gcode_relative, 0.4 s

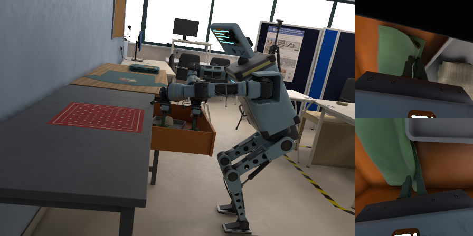R 398 17 49, 1 32 -95, -1 -95 -32, 13. L 600 18 52, 0 30 -95, -1 -95 -30, 9. Base. Camera 662 1810 618, -8 -96 -27, -99 5 13

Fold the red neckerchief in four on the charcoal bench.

T1 G91 G1 X-0.4 Y-2.0 Z7.0 A0.0 B0.0 C0.0 S20.0
T2 G91 G1 X0.6 Y-2.9 Z5.8 A0.0 B0.0 C0.0 S20.2
